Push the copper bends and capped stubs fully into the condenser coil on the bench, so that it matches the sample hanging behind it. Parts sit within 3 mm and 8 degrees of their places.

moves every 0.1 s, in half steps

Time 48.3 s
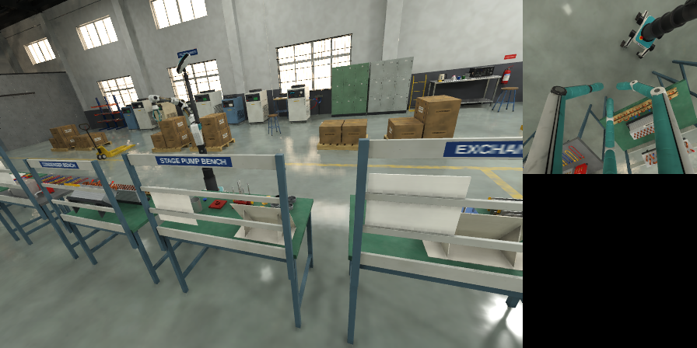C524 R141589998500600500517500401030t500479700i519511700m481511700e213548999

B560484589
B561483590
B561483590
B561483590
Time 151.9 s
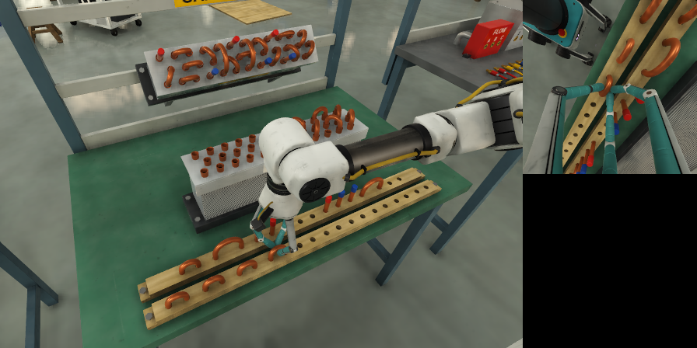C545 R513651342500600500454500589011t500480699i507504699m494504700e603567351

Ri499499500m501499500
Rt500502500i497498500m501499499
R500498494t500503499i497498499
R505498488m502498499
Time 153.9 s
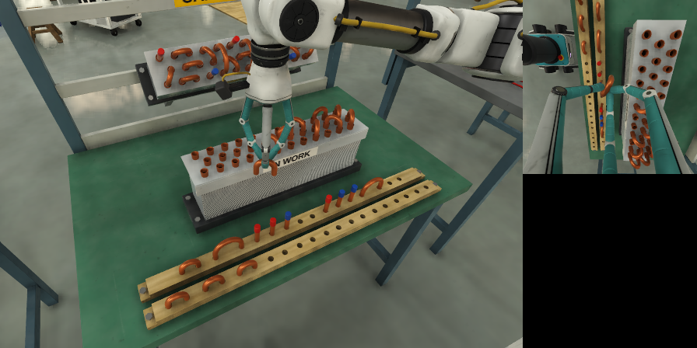C545 R505601365500600500507500600009t500481699i506504699m494504699e596544364

R465460594502548499500
R465472598502548499500
R464484603500548500500
R464490605502550501500
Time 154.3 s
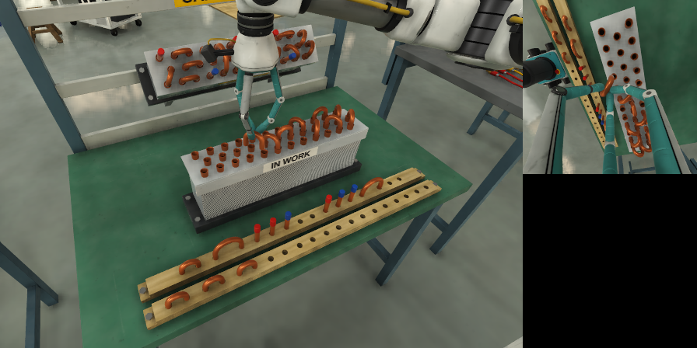C545 R499597381500600499534501594009t500481699i506504699m494504699e589540366

R468506595502546501500
R473526579502536501500
R480540552502524499500
R490544528
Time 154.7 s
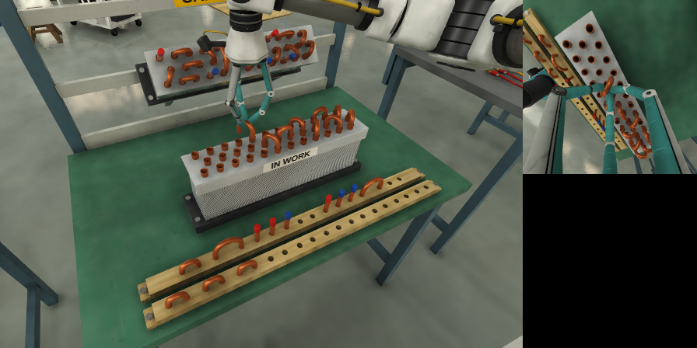C545 R495602394500600499552500585009t500481699i506504699m494504699e582541366

R495534510502506499500
R500522500
Re506502498
R499502496502500501500
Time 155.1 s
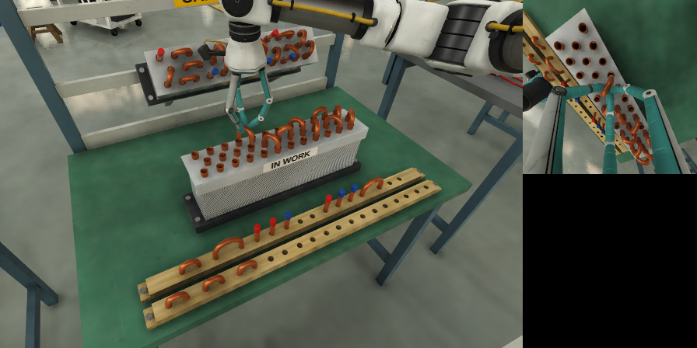C545 R495606395500600500554500584009t500481699i506504699m494504699e581543366

hold
hold
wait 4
R499500496
R499504496500498500500
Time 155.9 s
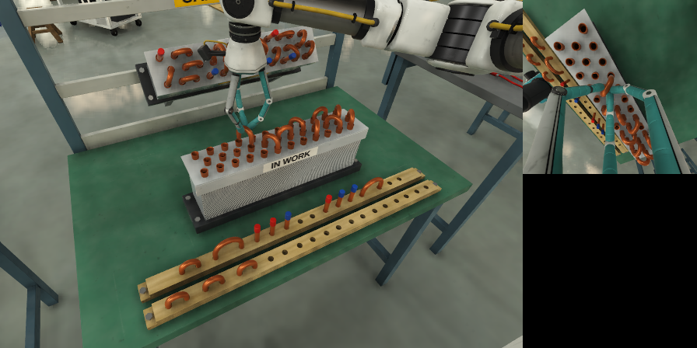C545 R494606395500600501554500584009t500481699i506504699m494504699e581543366

R499508496
R499510496
R497512497
R499512496
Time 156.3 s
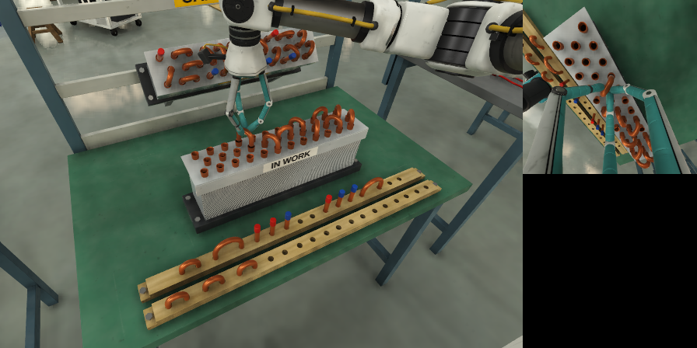C545 R494608395500600500553500585009t500481699i506504699m494504699e581543365

R499514496
R499512498
R499510498
R499506498
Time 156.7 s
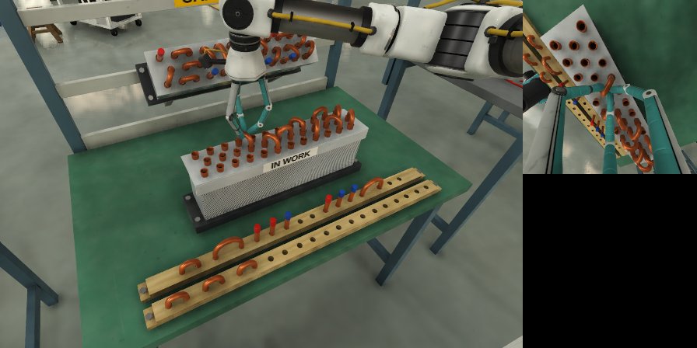C545 R494610395500600500553500585009t500481699i506504699m494504699e581544365

hold
hold
hold
Rt500501500i499498500
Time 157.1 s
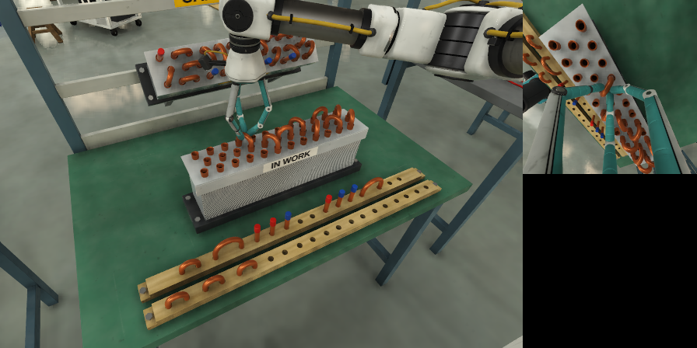C545 R494611395500600500553500585009t500481699i506504699m494504699e581545365

Ri500499500m501499500
Rt500499500i501500500m499500500
Rt500499500i501501500m498501500
R499500496t500498500i502501500m498501500
Rt500497500i503502500m497502500
